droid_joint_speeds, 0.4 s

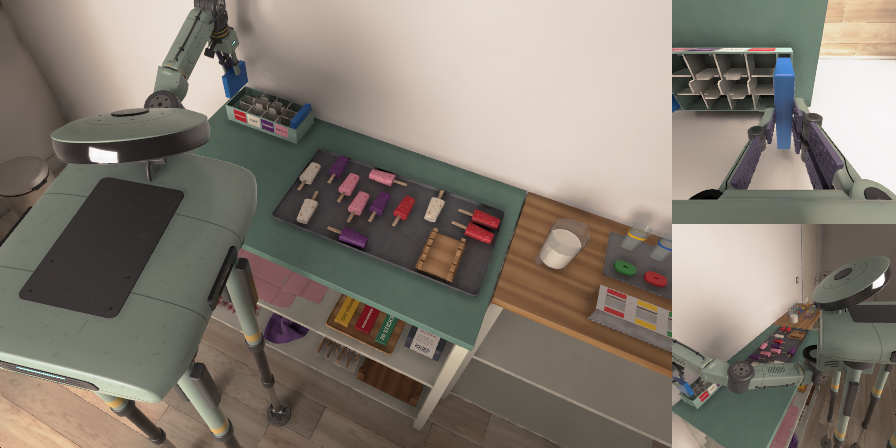R joints -40 107 76 46 -94 -101 5, 893 162 183, 19 -5 -98, 25 97 0, 21. Torso joints 618. Base. Camera -385 -463 1124, 60 12 -79, 22 -98 2

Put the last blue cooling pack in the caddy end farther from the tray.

[-0.04, -0.07, 0.02, 0.09, 0.01, 0.06, -0.05, 0.89, -0.003, 0.000, 0.000, 0.000]
